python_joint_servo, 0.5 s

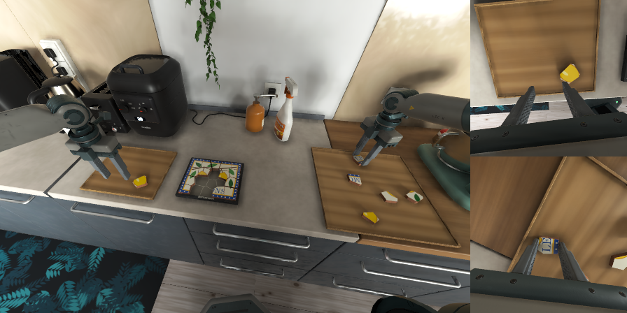R joints 95 65 -112 78 -84 73 -85, 604 -587 29, 0 0 -100, -100 -10 0, 46. L joints 87 59 -92 105 87 -86 36, 578 368 72, 0 0 -100, -18 -98 0, 63. Torso joints 760. Base. Head -6 46. Camera 136 -9 586, 69 -7 -72, -10 -99 0
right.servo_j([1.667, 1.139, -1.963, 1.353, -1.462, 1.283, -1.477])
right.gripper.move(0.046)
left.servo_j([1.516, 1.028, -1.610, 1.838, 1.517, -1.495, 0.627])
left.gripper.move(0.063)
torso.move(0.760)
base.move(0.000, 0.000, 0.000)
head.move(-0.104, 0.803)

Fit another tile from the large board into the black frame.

right.servo_j([1.768, 1.132, -1.977, 1.567, -1.485, 1.342, -1.213])
right.gripper.move(0.036)
left.servo_j([1.514, 1.027, -1.610, 1.837, 1.516, -1.494, 0.627])
torso.move(0.761)
head.move(-0.101, 0.803)
